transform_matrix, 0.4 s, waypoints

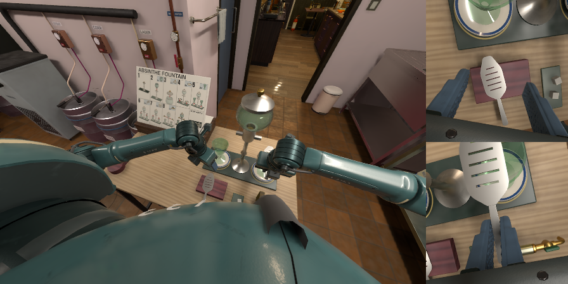R 431 -70 170, 35 1 -94, 1 -100 -1, 10. L 390 156 158, 24 -17 -96, -34 -94 8, 66. Base. Head 20 49. Camera 103 27 642, 62 23 -75, 35 -94 0
right matrix: 0.938 0.012 0.345 0.431 0.009 -1.000 0.011 -0.070 0.345 -0.007 -0.938 0.170; gripper: 0.010
left matrix: 0.908 -0.344 0.240 0.390 -0.310 -0.936 -0.169 0.156 0.283 0.079 -0.956 0.158; gripper: 0.066
base: 0.000 0.000 0.000
head: 0.356 0.850

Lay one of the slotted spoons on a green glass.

right matrix: 0.937 0.020 0.348 0.445 0.019 -1.000 0.007 -0.084 0.348 -0.001 -0.938 0.160; gripper: 0.008
left matrix: 0.982 -0.055 0.182 0.330 -0.047 -0.998 -0.048 0.144 0.184 0.038 -0.982 0.118; gripper: 0.031
